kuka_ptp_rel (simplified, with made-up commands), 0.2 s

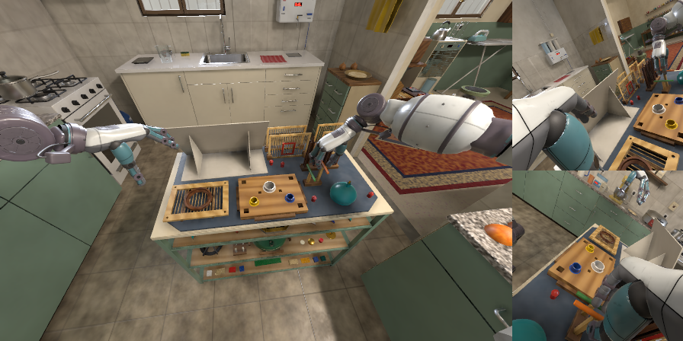R joints 98 73 -82 94 120 -67 -72, 646 -418 138, 0 0 -100, 11 99 0, 24, tips 21 36 153, 30 80 154, 6 80 154. L joints 115 72 -91 122 90 -36 10, 646 181 280, 8 -29 -95, -72 65 -25, 119, tips 21 14 152, 30 -130 154, 6 -130 154. Torso joints 451. Base. Head -14 46. Camera 209 -19 629, 68 -16 -72, -24 -97 0

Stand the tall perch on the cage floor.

R: GRIP(14.8)
R: SET_thumb({thumb_x -0.1, thumb_y 4.3, thumb_z 0.0})
R: SET_index({index_x 0.0, index_y -3.6, index_z 0.0})
R: SET_middle({middle_x 0.0, middle_y -4.2, middle_z 0.0})
